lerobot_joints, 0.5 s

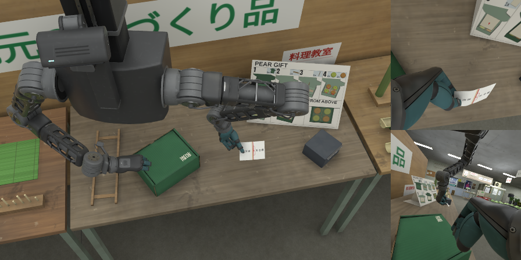R joints -19 36 -52 125 70 -49 -53, 66 51 971, -38 43 -82, 5 89 44, 0, tips 21 44 80, 17 48 125, 6 44 74, -10 40 66. L joints -24 83 -90 132 -31 -72 -26, -55 423 916, 51 64 -57, 49 33 81, 0, tips 14 -39 125, 17 -50 125, 7 -44 68, -10 -41 60. Torso joints 534. Base. Camera 854 368 2349, -57 -8 -82, -9 99 -4
{"right_j1.pos": -19.0, "right_j2.pos": 36.5, "right_j3.pos": -51.6, "right_j4.pos": 125.0, "right_j5.pos": 69.6, "right_j6.pos": -49.1, "right_j7.pos": -53.4, "right_grip.pos": 0, "right_thumb_x.pos": 21.3, "right_thumb_y.pos": 44.5, "right_thumb_z.pos": 80.5, "right_index_x.pos": 17.1, "right_index_y.pos": 48.1, "right_index_z.pos": 124.6, "right_middle_x.pos": 5.8, "right_middle_y.pos": 43.7, "right_middle_z.pos": 74.3, "right_ring_x.pos": -10.0, "right_ring_y.pos": 40.1, "right_ring_z.pos": 66.4, "left_j1.pos": -23.8, "left_j2.pos": 82.8, "left_j3.pos": -90.4, "left_j4.pos": 131.6, "left_j5.pos": -30.9, "left_j6.pos": -72.4, "left_j7.pos": -25.9, "left_grip.pos": 0, "left_thumb_x.pos": 14.5, "left_thumb_y.pos": -38.6, "left_thumb_z.pos": 124.6, "left_index_x.pos": 16.8, "left_index_y.pos": -49.8, "left_index_z.pos": 125.1, "left_middle_x.pos": 6.7, "left_middle_y.pos": -44.1, "left_middle_z.pos": 67.6, "left_ring_x.pos": -10.1, "left_ring_y.pos": -41.2, "left_ring_z.pos": 60.2, "t1.pos": 534.2, "forward.pos": 0.0, "left.pos": 0.0, "turn_left.pos": 0.0}

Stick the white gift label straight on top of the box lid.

{"right_j1.pos": -19.0, "right_j2.pos": 36.5, "right_j3.pos": -51.6, "right_j4.pos": 125.0, "right_j5.pos": 69.6, "right_j6.pos": -49.2, "right_j7.pos": -53.3, "right_grip.pos": 0, "right_thumb_x.pos": 21.6, "right_thumb_y.pos": 44.3, "right_thumb_z.pos": 79.8, "right_index_x.pos": 16.8, "right_index_y.pos": 48.4, "right_index_z.pos": 124.9, "right_middle_x.pos": 5.8, "right_middle_y.pos": 44.0, "right_middle_z.pos": 74.3, "right_ring_x.pos": -10.1, "right_ring_y.pos": 40.1, "right_ring_z.pos": 66.3, "left_j1.pos": -23.5, "left_j2.pos": 79.6, "left_j3.pos": -93.1, "left_j4.pos": 133.7, "left_j5.pos": -56.6, "left_j6.pos": -64.0, "left_j7.pos": -28.3, "left_grip.pos": 0, "left_thumb_x.pos": 16.2, "left_thumb_y.pos": -48.1, "left_thumb_z.pos": 121.5, "left_index_x.pos": 17.8, "left_index_y.pos": -42.4, "left_index_z.pos": 122.3, "left_middle_x.pos": 6.7, "left_middle_y.pos": -44.1, "left_middle_z.pos": 64.1, "left_ring_x.pos": -10.2, "left_ring_y.pos": -42.3, "left_ring_z.pos": 57.6, "t1.pos": 534.0, "forward.pos": 0.0, "left.pos": -0.1, "turn_left.pos": 0.0}
